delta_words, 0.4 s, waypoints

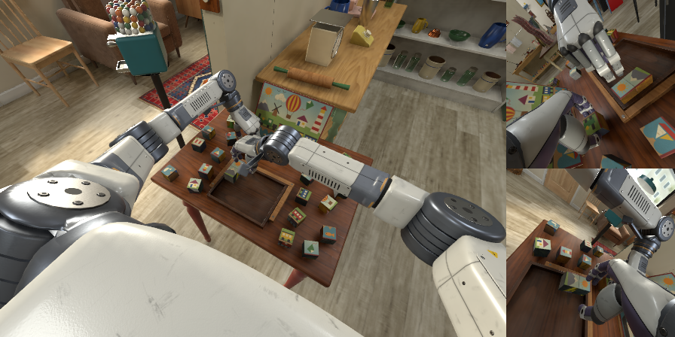R -27 546 415, -8 99 9, -66 -12 74, 47, tips 15 16 124, 24 78 126, 7 78 125, -10 41 65, -22 39 58. L -23 584 540, 0 100 0, -81 0 58, 34, tips 15 -23 124, 23 -72 125, 6 -71 125, -10 -40 63, -21 -39 57. Camera 629, 0 81 59, 100 0 0

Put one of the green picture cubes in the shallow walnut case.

R right 70 up 10 tipnear 2 cw 30 tipright 1 close 1t500500500i500500500m500499500r500499501l501500501 L left 10 up 40 near 20 cw 9 close 15t501488498i499507499m500507498r500500496l500499497
